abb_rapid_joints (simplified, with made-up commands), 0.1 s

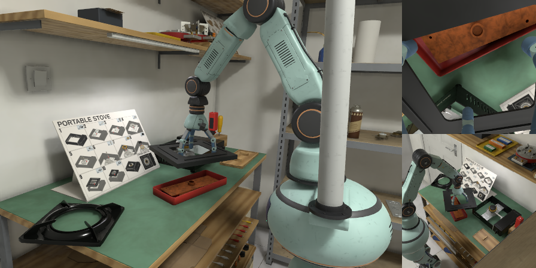R joints 8 20 117 2 38 -23, 421 -62 144, 0 1 -100, 97 24 0, 133, tips 0 -73 145, 65 37 147, -66 36 147. Torso joints 314. Base. Camera -70 846 443, 45 -87 -22, -88 -46 4
MoveAbsJ [8.5,20.3,117.1,1.7,37.8,-23.4], v10, fine, tool0;
g_MoveTo 133.0;
Set_thumb [0.0,-73.2,145.4];
Set_index [65.0,37.3,147.2];
Set_middle [-66.2,36.0,146.5];
Set_torso [313.6];
Set_base [0.0,0.0,0.0];

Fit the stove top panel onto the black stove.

MoveAbsJ [15.1,22.3,111.3,1.4,41.5,-34.9], v400, fine, tool0;
g_MoveTo 142.1;
Set_thumb [0.0,-85.2,142.1];
Set_index [78.0,46.6,140.8];
Set_middle [-78.9,43.9,140.6];
